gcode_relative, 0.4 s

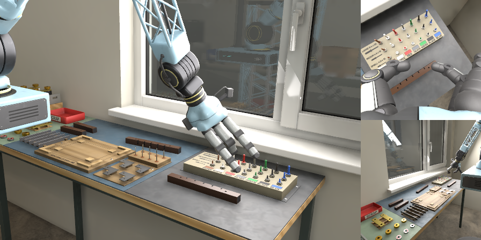R 472 -500 137, 43 -32 -84, -59 -81 1, 48, tips 0 -37 158, 30 124 157, 0 35 160, -30 125 157. Camera -450 -945 509, 80 53 -27, 55 -83 2

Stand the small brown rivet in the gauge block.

G91 G1 X-6.8 Y-2.8 Z2.5 A1.0 B0.8 C0.2 S48.0
